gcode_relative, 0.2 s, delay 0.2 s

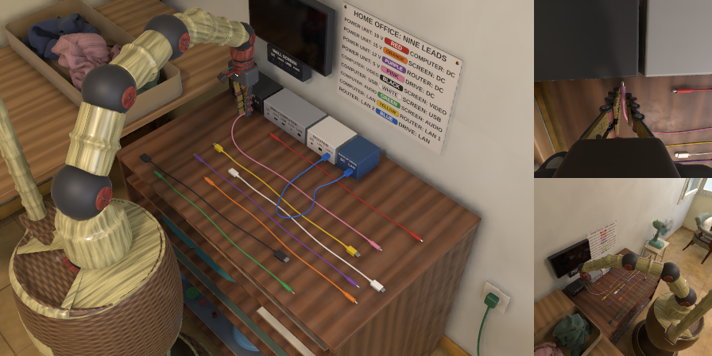R 727 268 741, 0 -1 -100, 0 -100 1, 9. Base. Camera -301 -990 2063, 46 53 -71, 73 -68 -2

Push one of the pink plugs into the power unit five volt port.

G91 G1 X5.2 Y0.1 Z0.2 A0.0 B0.0 C0.0 S4.9
